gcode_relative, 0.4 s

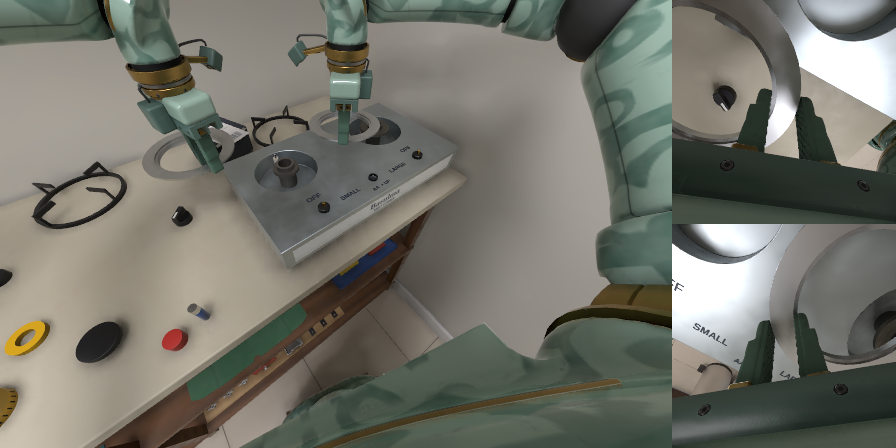R 569 -206 143, -1 1 -100, 90 -43 -1, 20. L 569 55 151, -1 1 -100, -86 -51 0, 24. Base. Camera 178 -28 405, 55 -23 -80, -38 -93 0

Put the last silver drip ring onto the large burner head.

T1 G91 G1 X27.0 Y-77.6 Z-15.1 A0.1 B0.4 C-3.7 S10.8
T2 G91 G1 X-31.0 Y-84.5 Z-10.3 A-0.2 B0.3 C-20.2 S10.3
